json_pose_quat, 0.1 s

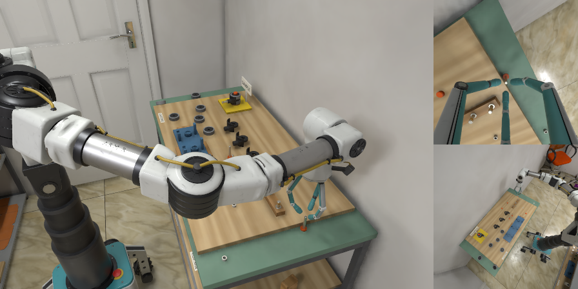R 653 -430 80, 0 0 -100, -93 -36 0, 24, tips 0 -18 200, 16 9 199, -16 9 199. Base. Camera 154 -885 782, 35 73 -59, 89 -45 -3
{"arm": {"position": [0.653, -0.430, 0.080], "rotation": [0.001, 0.824, -0.567, 0.001], "gripper": 0.024, "thumb": [0.000, -0.018, 0.200], "index": [0.016, 0.009, 0.199], "middle": [-0.016, 0.009, 0.199]}, "base": [0.000, 0.000, 0.000]}

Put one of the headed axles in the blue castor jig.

{"arm": {"position": [0.653, -0.430, 0.058], "index": [0.016, 0.009, 0.200], "middle": [-0.016, 0.009, 0.200]}}
